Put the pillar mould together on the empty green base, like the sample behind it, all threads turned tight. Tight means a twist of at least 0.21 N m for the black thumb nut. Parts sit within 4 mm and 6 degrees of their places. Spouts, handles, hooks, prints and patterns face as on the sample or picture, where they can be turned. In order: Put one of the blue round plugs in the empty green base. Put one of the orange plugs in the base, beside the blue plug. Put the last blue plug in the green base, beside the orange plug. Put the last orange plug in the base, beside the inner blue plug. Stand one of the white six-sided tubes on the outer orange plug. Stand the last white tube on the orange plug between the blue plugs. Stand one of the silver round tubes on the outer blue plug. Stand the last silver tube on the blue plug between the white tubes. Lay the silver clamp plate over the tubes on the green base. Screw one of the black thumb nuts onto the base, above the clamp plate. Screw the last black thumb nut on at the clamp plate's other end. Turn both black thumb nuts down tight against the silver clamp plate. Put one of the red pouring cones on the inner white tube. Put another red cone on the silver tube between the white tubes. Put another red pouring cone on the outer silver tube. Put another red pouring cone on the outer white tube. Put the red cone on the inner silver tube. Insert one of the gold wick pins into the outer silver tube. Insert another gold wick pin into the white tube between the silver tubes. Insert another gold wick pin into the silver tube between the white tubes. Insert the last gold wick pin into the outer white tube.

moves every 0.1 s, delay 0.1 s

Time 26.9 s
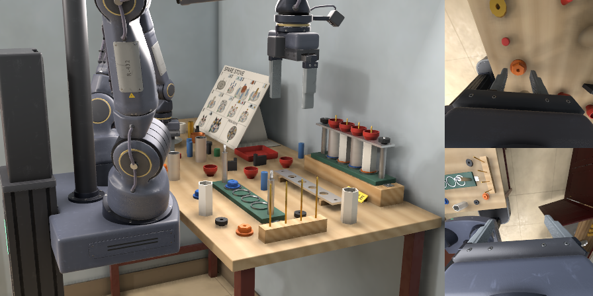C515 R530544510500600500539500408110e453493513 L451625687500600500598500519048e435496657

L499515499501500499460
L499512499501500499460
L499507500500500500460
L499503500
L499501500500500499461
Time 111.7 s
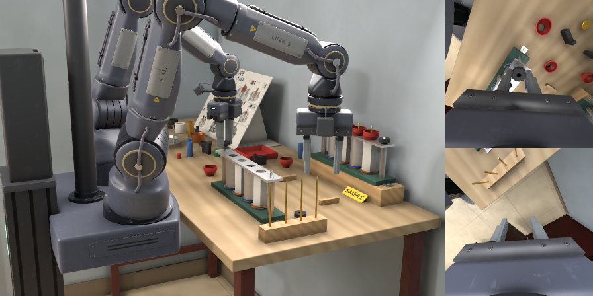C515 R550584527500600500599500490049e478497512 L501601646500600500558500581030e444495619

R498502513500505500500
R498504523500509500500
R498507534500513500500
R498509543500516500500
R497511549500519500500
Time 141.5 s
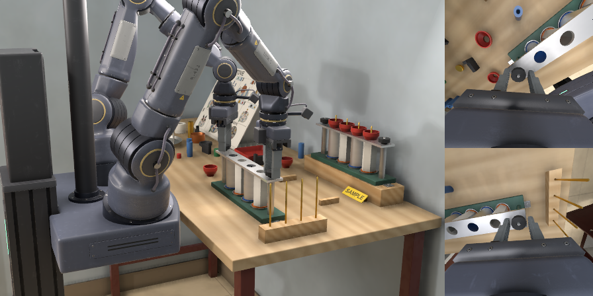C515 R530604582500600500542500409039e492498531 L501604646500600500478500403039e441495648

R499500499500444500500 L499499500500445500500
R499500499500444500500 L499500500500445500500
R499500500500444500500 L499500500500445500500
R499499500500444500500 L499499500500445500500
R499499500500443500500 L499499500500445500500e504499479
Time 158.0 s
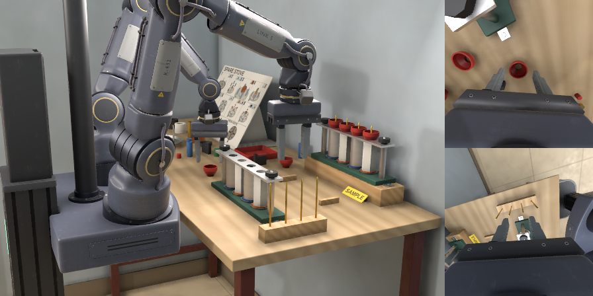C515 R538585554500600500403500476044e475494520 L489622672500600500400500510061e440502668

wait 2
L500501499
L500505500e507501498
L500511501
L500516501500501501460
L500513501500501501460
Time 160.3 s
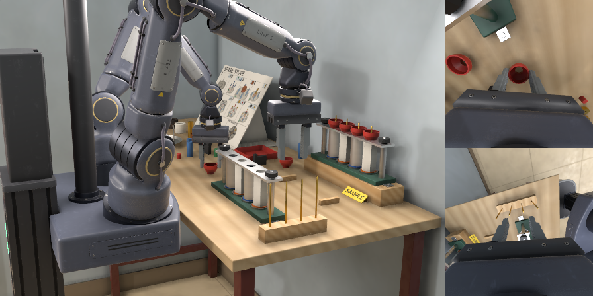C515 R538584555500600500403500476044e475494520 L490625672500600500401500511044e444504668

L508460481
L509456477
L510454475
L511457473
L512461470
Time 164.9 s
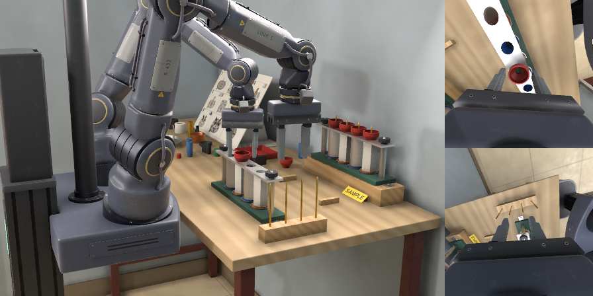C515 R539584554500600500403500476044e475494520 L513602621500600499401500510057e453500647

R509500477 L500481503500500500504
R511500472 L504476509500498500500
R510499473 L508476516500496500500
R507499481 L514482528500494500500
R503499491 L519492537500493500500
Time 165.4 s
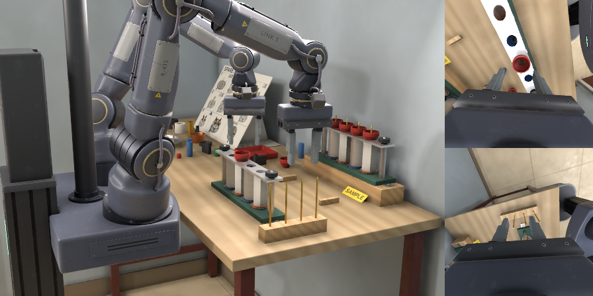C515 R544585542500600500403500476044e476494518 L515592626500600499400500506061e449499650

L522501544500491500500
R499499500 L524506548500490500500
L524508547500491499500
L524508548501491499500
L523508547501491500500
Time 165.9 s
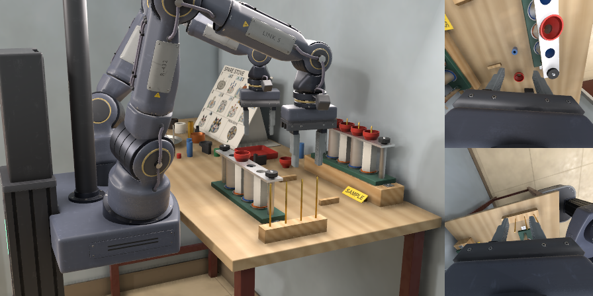C515 R544585540500600500403500476044e476494518 L527593647500600499400500492061e455503655

L524508548501490500500
L524508547500490499500
L524508547500490499500
L524509547500491500500
L524511545501491500500
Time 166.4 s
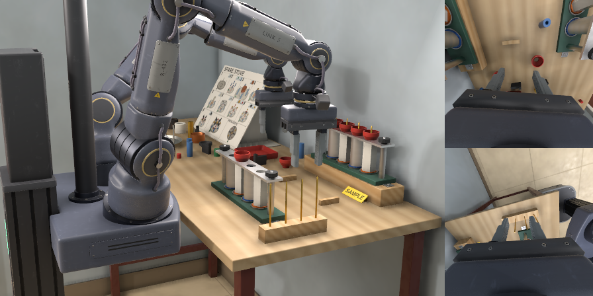C515 R544584540500600500403500476044e476494518 L540597672500600499403500474061e466514662

L520517540501492499500
L517524533501493499500
L512532524500495499500
L508539517500497500500
L504537510500498500500
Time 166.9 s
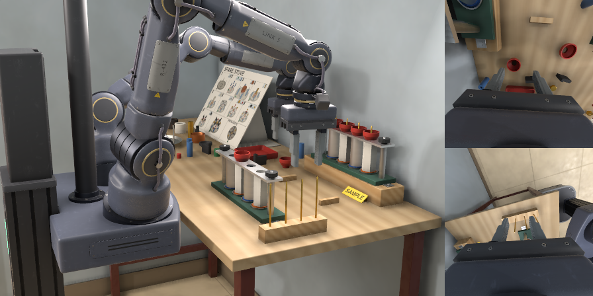C515 R544584541500600500403500476044e476494518 L551609691500600500408500461061e478531668

L502529505
L500516502
L500507500
hold
hold
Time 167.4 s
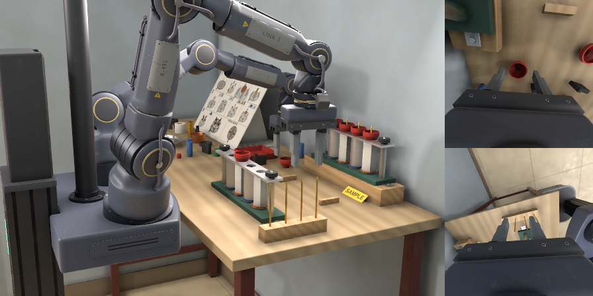C515 R544584541500600500403500476044e475494518 L552622695500600500408500460061e482539670

L499499500
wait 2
L499501501
L499503501
L498510502501499499500
L498515502501499499460
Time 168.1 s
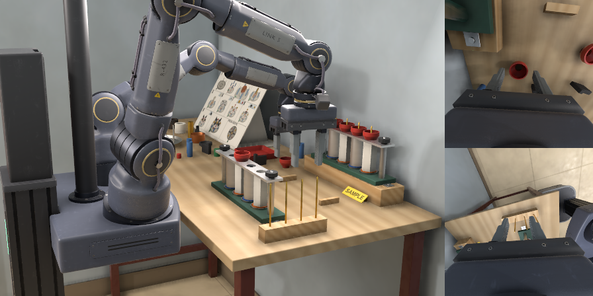C515 R544584541500600500403500476044e476494518 L553623695500600500408500460061e482540670

L498513501500499500460
L499507500500500500460
L499503500
L499501500500500500460
L499499500500500500460
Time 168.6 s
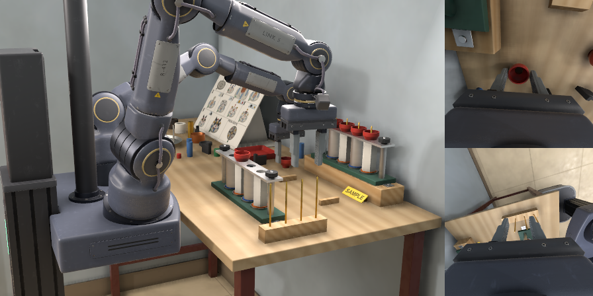C515 R544584541500600500403500476044e476494518 L552628695500600501409501459044e483542671

L499499500500500500490
L499500500500500500490
L499500500500500500490
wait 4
L499498500
L499495499
L498485497
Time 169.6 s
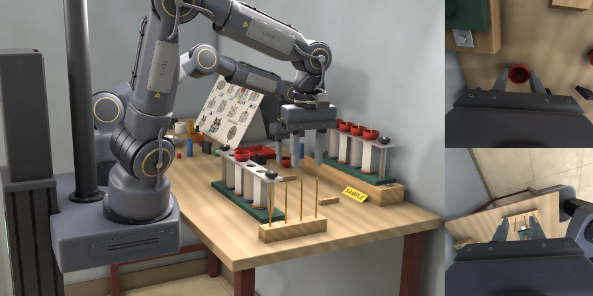C515 R544585541500600500403500476044e476494518 L552628695500600500409500459044e483542671

L497475494
L495463489
L493456484
L490456477
L488462471
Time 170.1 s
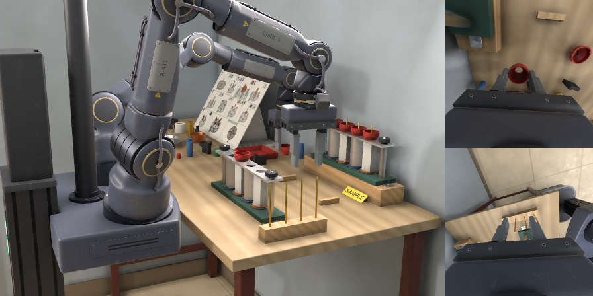C515 R544584541500600500403500476044e476494518 L550611690500600501409501459044e477528667

L485472463
L482480456
L480486450
L479489449e484474478
L479490449
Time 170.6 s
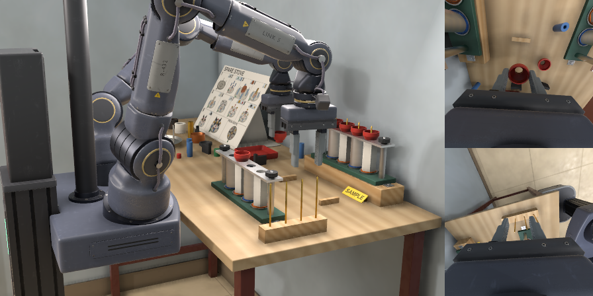C515 R544584540500600500403500476044e476494518 L542599668500600501409501459044e467512658

L479490450
L479490449
L479490447
L479491448
L479491449
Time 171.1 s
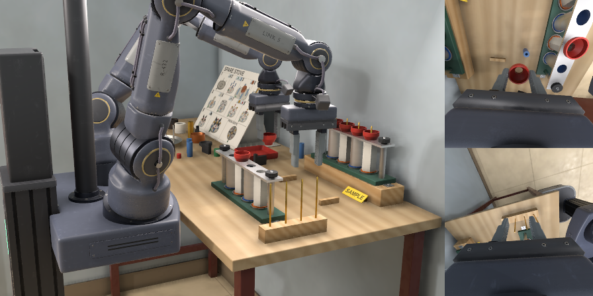C515 R544584540500600500403500476044e476494518 L531595641500600501409501459044e459503648

L479493449
L479495450
L481501454
L483506459
L488510472
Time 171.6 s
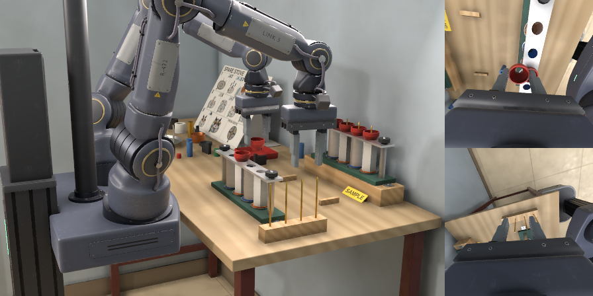C515 R544584540500600500403500476044e476494519 L521593615500600501409501459044e455499639

L492512483
L496509493
L498505498
L499502500
hold
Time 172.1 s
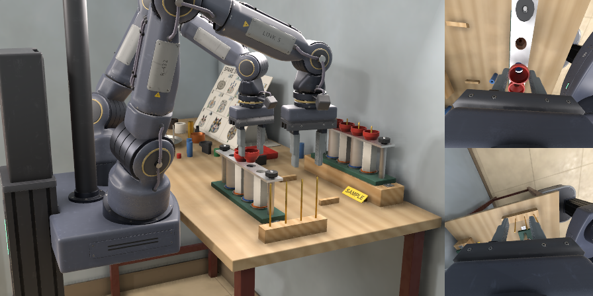C515 R544585540500600500403500476044e476494519 L518597608500600501409500459044e456500637

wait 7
L499499501
hold
hold
hold
L499500500
L499502501
L499504501
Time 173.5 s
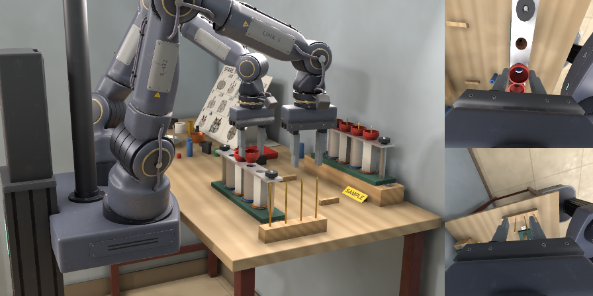C515 R544585540500600500403500476044e476494519 L518598608500600500409500459044e456500637

L499506501
L498508500
L498508500
L499506501
L499504501
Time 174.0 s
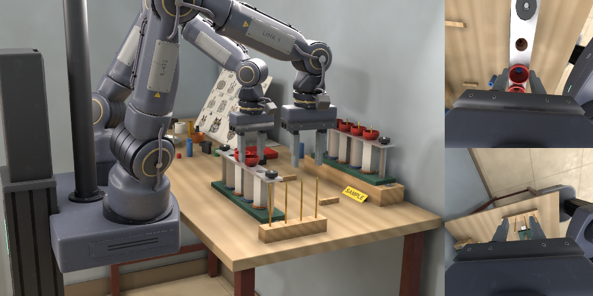C515 R544585540500600500403500476044e476494519 L518602608500600500409500459044e458501636

hold
hold
L498500501500500500513
hold
hold
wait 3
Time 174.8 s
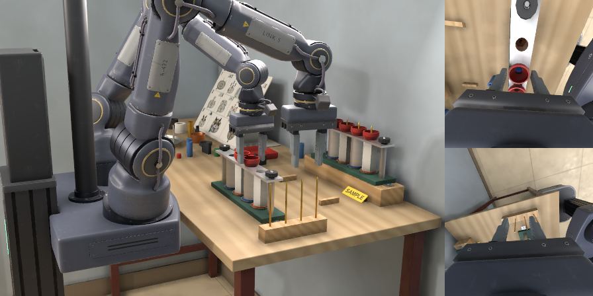C515 R544585540500600500403500476044e476494519 L518602608500600500409500459057e458501636

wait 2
R499499498 L499498500
R501499495 L499496500
R505499486 L499489501
R509500478 L497483505500498500500
R511500473 L494479512499495500500
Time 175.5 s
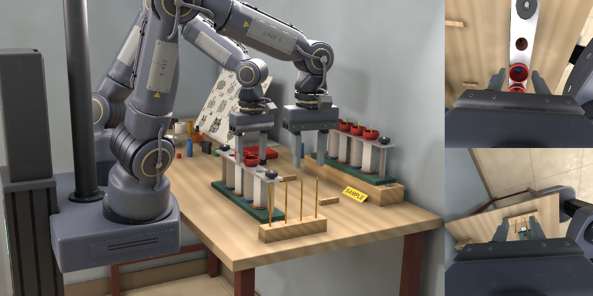C515 R546584538500600500403500476044e476494518 L518601609500600500409500459057e458501637

R510499473 L491480521499491499500
R506498482 L489487530498486499500
R502499491 L486493538498483499500
R501499498 L485497541498481499500
L484499543498480498500
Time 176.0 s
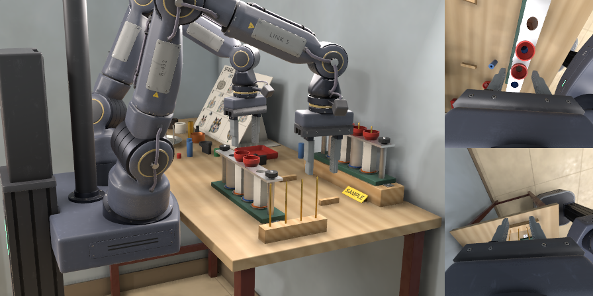C515 R550585527500600500403500476044e478495519 L514593621501600498419500442057e448497644

L483500543498481498500
L484500543499481498500
L484500544499480498500
L484500543499480498500
L484501543499481498500
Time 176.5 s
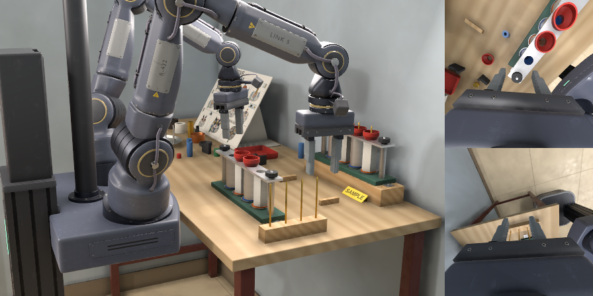C515 R550585527500600500403500476044e478495519 L506593644506600496445500417057e435494652

L484501543499481497500
L484502544499480497500
L485503543500480498500
L485503543500480498500
L484503543500481497500
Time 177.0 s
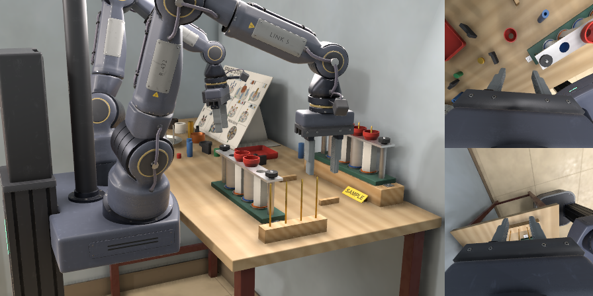C515 R550584527500600500403500476044e478495519 L498594669512599498481500402057e425494657

L484503544500481497500
L484503544500480498500
L484503544501480498500
L484503544501481497500e501501502
L484503544501481497500
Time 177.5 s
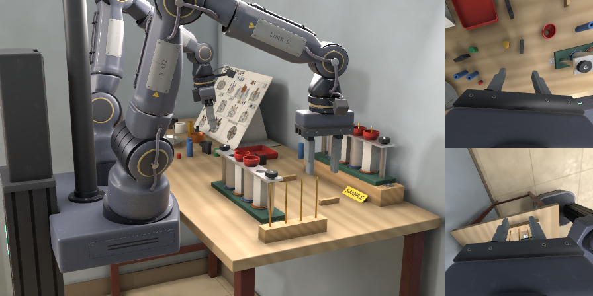C515 R550584527500600500403500476044e479495519 L491596690516599502513500401057e422495660

L485503543501481498500
L484504544502480498500
L484504543502481497500
L483503544502481497500
L483502544501480498500
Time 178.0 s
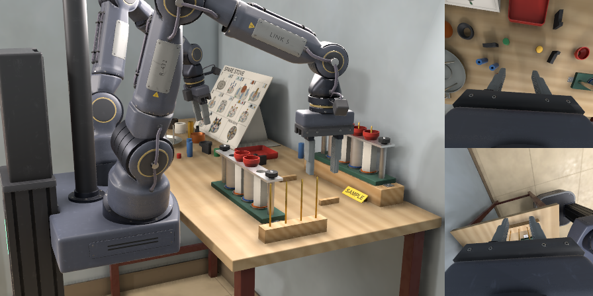C515 R550584527500600500403500476044e478495519 L483598713519598510547500412057e425496662

L483503544502480498500
L484503543502481498500
L483503544502480498500
L483503544502480498500
L483503543503481499500
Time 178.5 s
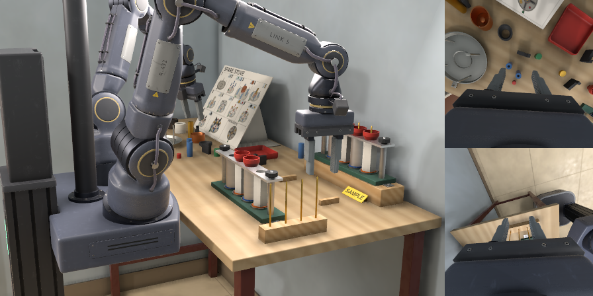C515 R550584527500600500403500476044e478495519 L474600737517597519576500435057e432500669

L483503544503481499500
L483503544503480499500
L483503543503480499500
L483503541503482499500
L483503539503483499500
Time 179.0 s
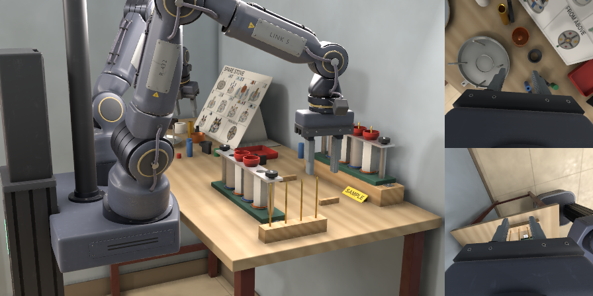C515 R550584527500600500403500476044e478495519 L465602763509595530595500469057e442510680

L487503531503486499500
L490503524502489499500
L493501514501493500500e509511507
L496500506501497500500
hold
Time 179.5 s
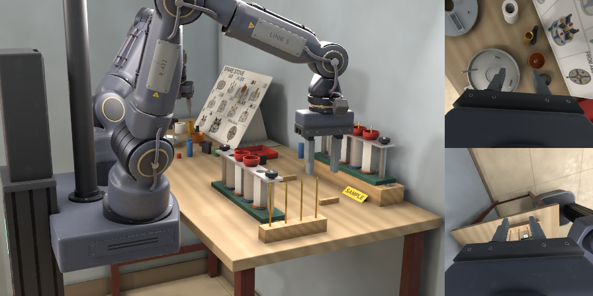C515 R550584527500600500403500476044e478495519 L460604776504594533599500489057e446517686

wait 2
R499500499
hold
L500498499
R499500498 L500498498
hold
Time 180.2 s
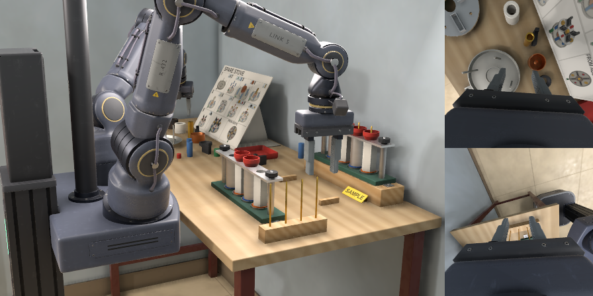C515 R550585527500600500403500476044e478495519 L460604776504594534599500489057e446517685

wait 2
B500501500
B500507500
B500519501
B500532501
B500544501
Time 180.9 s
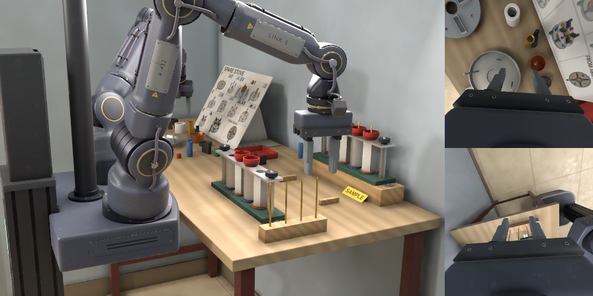C515 R549585529500600500403500476044e477495522 L459603778504594534599500489057e445517688

B500554502
B500560502
B501564502
B501564502
B500562502
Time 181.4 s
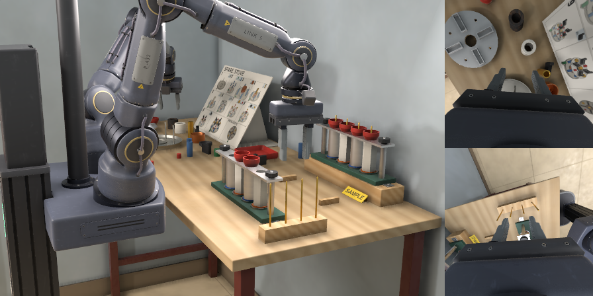C515 R538585556500600500403500476044e466495548 L446604805504594534599500490057e433517714

B500555502
B500545502
B500534501
B500521500
hold
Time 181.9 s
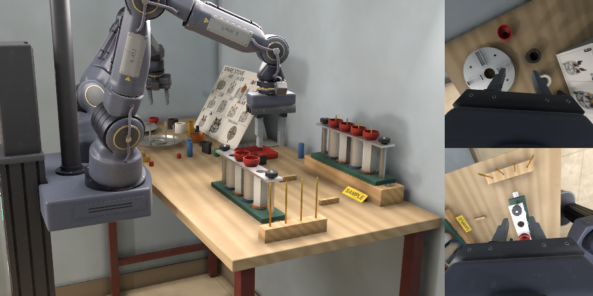C515 R528584583500600499403500475044e456495573 L434604831503594534600500490057e421517739

hold
hold
L499500500
hold
hold
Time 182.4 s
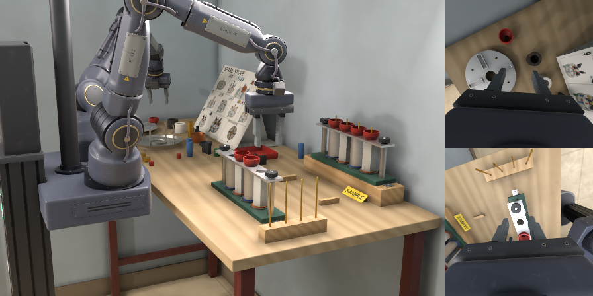C515 R527585584500600500403500475044e455495575 L434604832503594534600500490057e421517741

hold
L499499499500500500504
L499500501
L498501504
L495504512
L490508522
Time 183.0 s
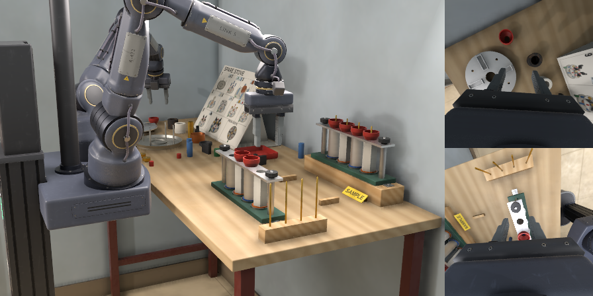C515 R527585584500600500403500475044e455495575 L433604833503594534600500490057e421518742

L486513534
L485516541
L485521541
L486525535
L490525523
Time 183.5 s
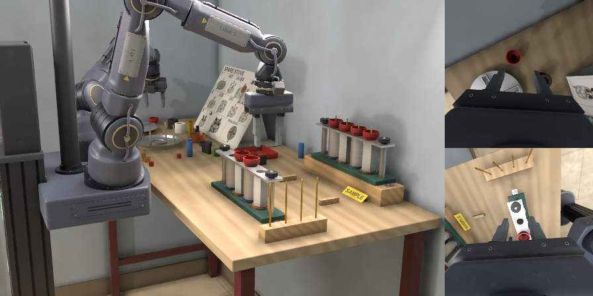C515 R527585584500600500403500475044e455495575 L426613853503594533600500490061e417539759

L495521512
L498513505501501500500
L499506501
L500501499
hold
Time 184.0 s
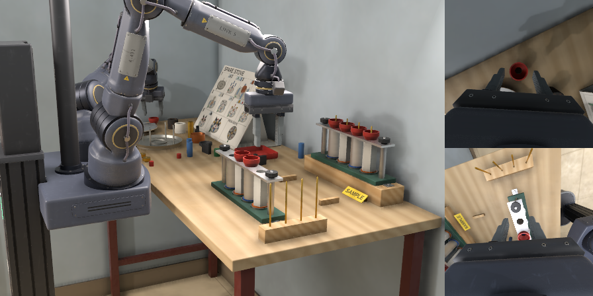C515 R527585584500600500403500475044e455495575 L424622858503594534599500489061e416547762

L500499499
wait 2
L500501499
L500504499
L500510498
L499514498500500500460
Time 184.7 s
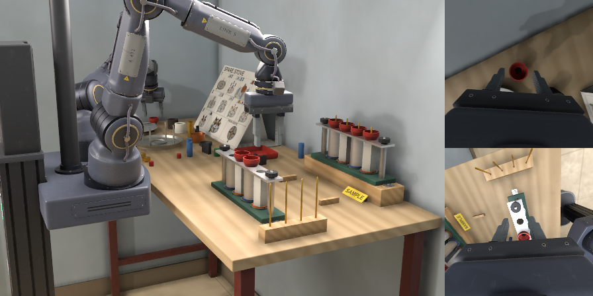C515 R527585584500600500403500475044e455495575 L425624858503594534599500489061e416548763

L499512499500500499460
L499507499500499499460
L500502499
hold
L500499499500501500460
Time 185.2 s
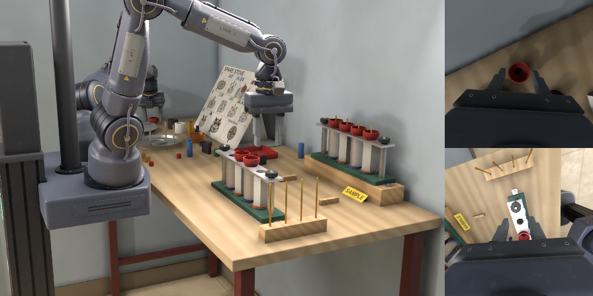C515 R527585584500600500403500475044e455495575 L425628858504594534600499490050e416549763

L499499499500501500490
L499499499500500500490
L499499499500499500490
hold
hold
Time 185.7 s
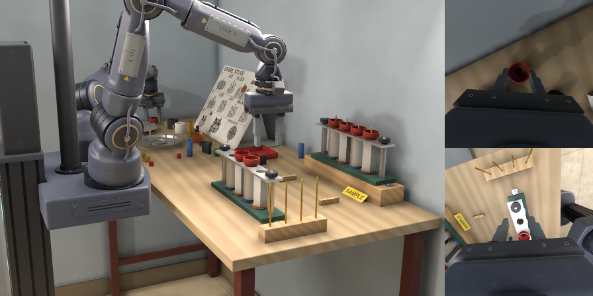C515 R527585584500600500403500475044e455495575 L425628858504594534599499490044e416550763

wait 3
L500496498
L500490498500501500500
L501478495500502500500
L503466490500503500500
L506456483501505500500
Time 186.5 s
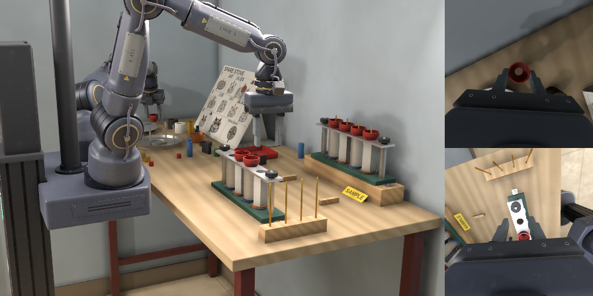C515 R527585584500600500403500475044e455495575 L425621856505594534599499488044e416543761

L509453474500507500500
L514460463500510500500
L517471455500514501500
L520483447499516501500e498457465
L522490442499517500500e494461465
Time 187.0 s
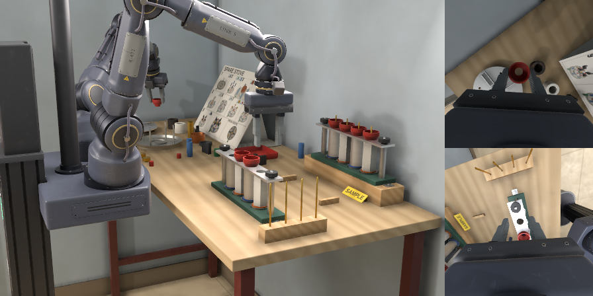C515 R527585584500600500403500475044e455495575 L432604839510594533595500470044e415522749

L524494437499519500500
L523495437499519500500
L523496437499519500500
L524496436500519500500
L524496437500519500500
